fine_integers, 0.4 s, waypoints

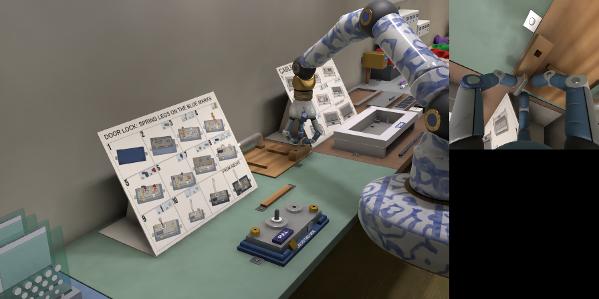R 495 -363 866, 0 0 -100, 99 -17 0, 27, tips 0 -21 132, 18 11 132, -19 11 132. Base. Camera 68 1091 1426, 41 -84 -36, -90 -43 -2
49530,-36260,86567,24011,20251,-22,2712,0,-2139,13236,1843,1108,13206,-1889,1087,13196,0,0,0

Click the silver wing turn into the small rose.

49502,-36272,86465,24001,20239,-16,1864,0,-1639,13236,1443,908,13206,-1489,887,13196,3,-2,-1
